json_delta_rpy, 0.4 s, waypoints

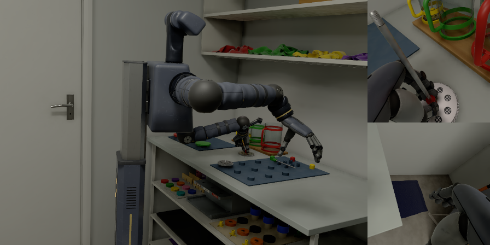R 399 -440 240, 0 0 -100, 87 -50 0, 96, tips 15 -12 123, 21 106 124, 4 106 125, -13 107 122, -28 104 102. L 580 417 27, 34 0 -94, 0 -100 0, 8, tips 15 -36 124, 24 -58 125, 6 -60 125, -10 -40 62, -21 -40 56. Base. Camera -263 -1557 565, 23 96 -19, 97 -22 5

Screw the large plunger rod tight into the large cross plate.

{"right": {"position": {"x": 0.1, "y": 1.0, "z": 0.2}, "rotation": {"roll": -0.1, "pitch": 0.0, "yaw": -0.5}}, "left": {"position": {"x": -0.4, "y": 0.3, "z": -4.8}, "rotation": {"roll": -0.2, "pitch": 0.1, "yaw": -31.5}, "grip": 0.00, "thumb": {"thumb_x": 1.8, "thumb_y": -19.8, "thumb_z": -7.9}, "index": {"index_x": -1.7, "index_y": 9.3, "index_z": -2.8}, "middle": {"middle_x": 0.3, "middle_y": 12.3, "middle_z": -5.2}, "ring": {"ring_x": 0.1, "ring_y": -0.9, "ring_z": -4.5}, "little": {"little_x": -0.1, "little_y": 0.0, "little_z": -2.5}}}
